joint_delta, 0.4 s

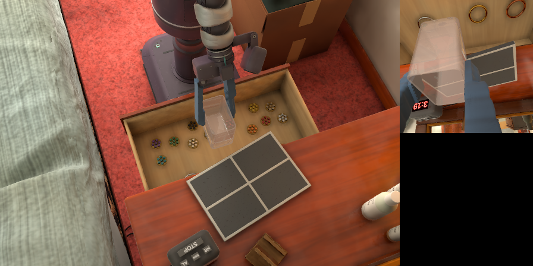R joints 9 8 6 31 -46 1 28, 596 -83 300, 50 0 -87, 0 100 0, 73. Torso joints 149. Camera 1045 -329 1364, -36 13 -92, 33 94 0

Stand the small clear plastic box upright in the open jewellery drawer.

R525527436505541457540494
